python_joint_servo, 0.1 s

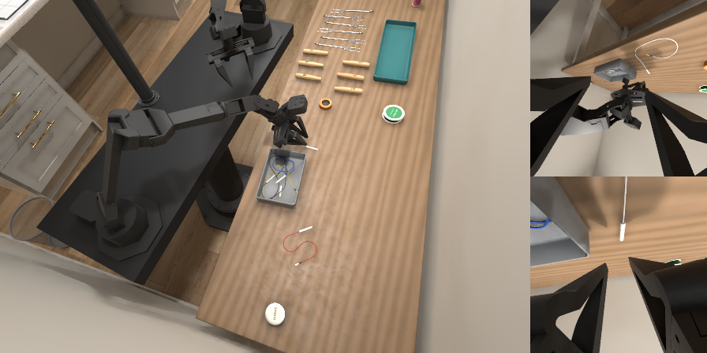R joints 57 36 75 -46 44 68, 474 -16 68, 69 15 -71, -25 97 -4, 26. L joints 80 -5 118 -54 36 74, 228 61 167, 57 -52 -64, 68 73 0, 66. Camera 653 -506 818, -28 38 -88, 90 42 -11
right.servo_j([0.998, 0.622, 1.312, -0.804, 0.767, 1.193])
right.gripper.move(0.026)
left.servo_j([1.400, -0.093, 2.067, -0.939, 0.623, 1.290])
left.gripper.move(0.066)

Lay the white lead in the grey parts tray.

right.servo_j([1.028, 0.685, 1.284, -0.936, 0.773, 1.391])
